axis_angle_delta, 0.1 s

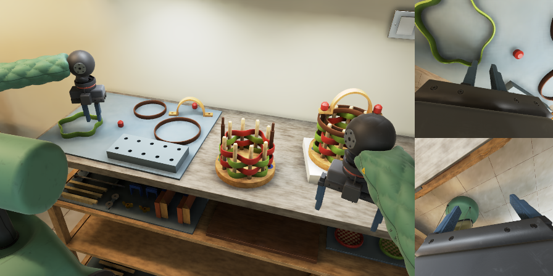R 524 -485 139, 0 0 -100, 0 -100 0, 110. L 600 412 72, 0 0 -100, 59 -81 0, 28. Camera -93 -517 718, 69 44 -57, 53 -85 -1

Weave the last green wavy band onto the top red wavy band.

right position: 0.0 0.0 0.0; rotation: 0.83 0.53 0.16 0.1
left position: 0.0 1.2 -1.1; rotation: 0.18 0.45 -0.88 1.1
